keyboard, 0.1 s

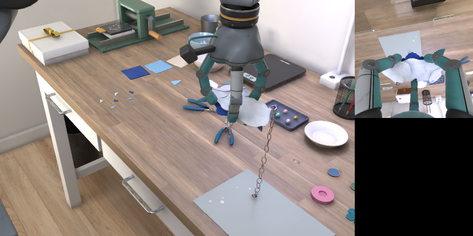R 94 366 578, 0 100 0, 4 0 100, 66, tips 0 -38 146, 30 16 146, -43 26 147. Camera 621, 0 57 82, 100 0 0

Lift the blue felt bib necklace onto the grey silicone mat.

> d7 f17 s8 q1 x15
